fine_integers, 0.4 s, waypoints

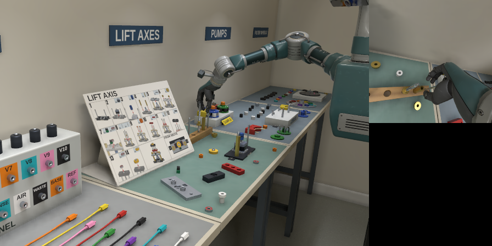R 662 -209 126, -1 0 -100, 86 -51 -1, 27, tips 15 26 125, 24 67 126, 7 68 126, -10 40 66, -22 39 60. Base. Camera -11 1234 504, 45 -85 -27, -87 -48 5
66169,-20900,12587,-27275,-15499,105,2675,1492,2590,12464,2416,6743,12560,675,6788,12572,-1032,4019,6564,-2170,3863,5962,0,0,0

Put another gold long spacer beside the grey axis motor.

66046,-20543,8118,-27255,-15491,-45,2626,1510,2615,12461,2414,6748,12558,677,6792,12569,-1037,4010,6559,-2142,3861,5962,-4,-13,1
